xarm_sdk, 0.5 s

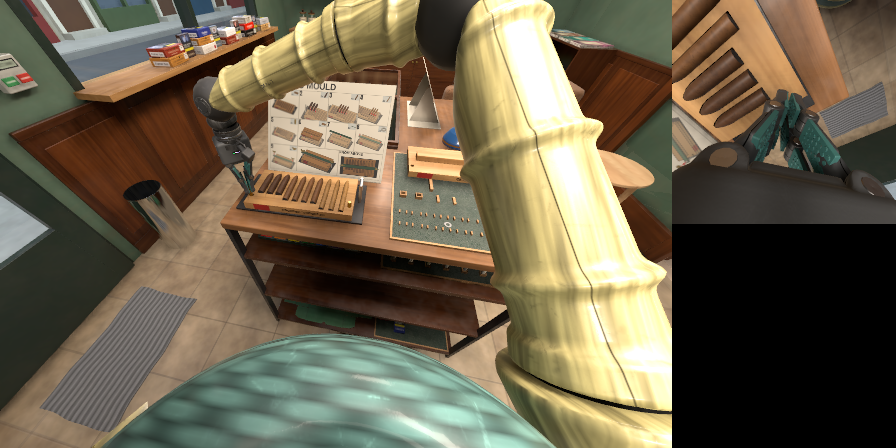R 623 342 78, 0 0 -100, -62 78 0, 3. Camera 128 10 493, 66 9 -74, 13 -99 0
arm.set_servo_cartesian([623.5, 342.2, 77.9, -180.0, 0.1, -141.7])
arm.set_gripper_position(24)

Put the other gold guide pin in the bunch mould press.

arm.set_servo_cartesian([624.7, 340.5, 64.8, -179.9, 0.1, -141.7])
arm.set_gripper_position(0)
